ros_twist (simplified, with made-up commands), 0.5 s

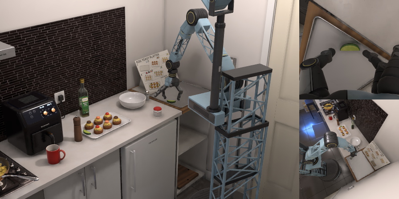R 665 50 47, 1 0 -100, 67 75 1, 84, tips 0 -55 176, 30 124 157, 0 53 178, -30 125 157. Camera -1778 1578 1354, 80 -43 -42, -48 -88 0

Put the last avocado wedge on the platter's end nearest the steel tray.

twist: {linear: {x: 0.000, y: 0.003, z: -0.019}, angular: {x: 0.00, y: 0.00, z: 0.06}}
gripper: {position: 0.084}
thumb: {thumb_x: 0.000, thumb_y: 0.000, thumb_z: 0.000}
index: {index_x: 0.000, index_y: 0.000, index_z: 0.000}
middle: {middle_x: 0.000, middle_y: 0.000, middle_z: 0.000}
ring: {ring_x: 0.000, ring_y: 0.000, ring_z: 0.000}
